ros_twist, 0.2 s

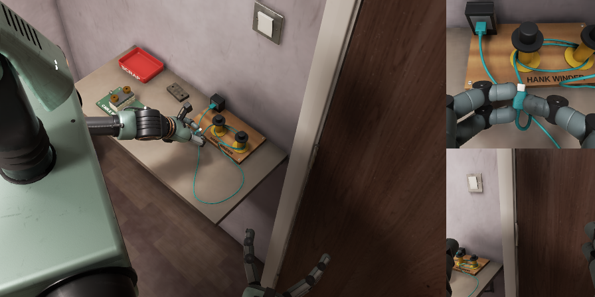R 410 -94 335, 70 71 7, 71 -70 4, 126, tips 0 -75 146, 12 74 147, -12 74 147. L 422 429 61, 66 23 -72, 34 -94 0, 5, tips 0 11 130, 12 -11 132, -12 -11 129. Base. Camera 134 -403 1195, 24 54 -81, 93 -38 2

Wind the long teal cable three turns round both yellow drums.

right_twist: {linear: {x: 0.000, y: 0.000, z: 0.000}, angular: {x: 0.00, y: 0.00, z: 0.00}}
right_gripper: {position: 0.126}
right_thumb: {thumb_x: 0.000, thumb_y: 0.000, thumb_z: 0.000}
right_index: {index_x: 0.000, index_y: 0.000, index_z: 0.000}
right_middle: {middle_x: 0.000, middle_y: 0.000, middle_z: 0.000}
left_twist: {linear: {x: 0.027, y: -0.057, z: 0.000}, angular: {x: 0.00, y: 0.00, z: -0.04}}
left_gripper: {position: 0.000}
left_thumb: {thumb_x: 0.000, thumb_y: 0.000, thumb_z: 0.000}
left_index: {index_x: 0.000, index_y: 0.000, index_z: 0.000}
left_middle: {middle_x: 0.000, middle_y: 0.000, middle_z: 0.000}
cmd_vel: {linear: {x: 0.000, y: 0.000}, angular: {z: 0.00}}
